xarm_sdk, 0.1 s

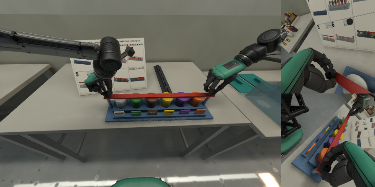R 468 -352 123, 0 -1 -100, -11 99 -1, 22, tips 15 27 124, 25 64 126, 7 65 125, -10 41 61, -21 40 55. L 470 138 123, 0 0 -100, -57 -82 0, 25, tips 15 -25 125, 24 -65 126, 6 -65 126, -10 -40 66, -21 -39 59. Base. Head -2 34. Camera 161 -3 411, 72 -3 -70, -4 -100 1
right.set_servo_cartesian([467.7, -352.4, 123.0, -179.6, 0.0, -173.9])
right.set_gripper_position(198)
right.move_thumb(15.1, 27.3, 124.3)
right.move_index(24.6, 64.3, 125.7)
right.move_middle(6.8, 64.9, 125.0)
right.move_ring(-9.8, 40.6, 61.1)
right.move_little(-21.2, 39.7, 55.3)
left.set_servo_cartesian([469.9, 138.1, 123.0, 179.9, 0.1, -34.9])
left.set_gripper_position(220)
left.move_thumb(15.2, -25.2, 125.0)
left.move_index(24.5, -65.1, 126.4)
left.move_middle(5.9, -65.0, 126.3)
left.move_ring(-9.9, -39.8, 66.2)
left.move_little(-21.2, -39.0, 59.5)
base.move(0.0, 0.0, 0.0)
head.move(-2.3, 34.5)

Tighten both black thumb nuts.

right.set_servo_cartesian([466.9, -353.1, 121.5, -179.7, 0.0, -198.3])
right.set_gripper_position(63)
right.move_thumb(18.9, 58.7, 111.8)
right.move_index(21.2, 47.8, 119.9)
right.move_middle(6.0, 49.5, 118.5)
right.move_ring(-9.9, 40.7, 59.4)
right.move_little(-21.0, 40.2, 53.9)
left.set_servo_cartesian([469.7, 137.2, 122.2, 179.9, 0.1, -36.7])
left.set_gripper_position(78)
left.move_thumb(17.2, -46.7, 117.4)
left.move_index(22.3, -55.8, 122.2)
left.move_middle(5.9, -55.7, 121.2)
left.move_ring(-9.9, -40.3, 63.6)
left.move_little(-21.2, -39.0, 57.5)
head.move(-2.1, 34.4)
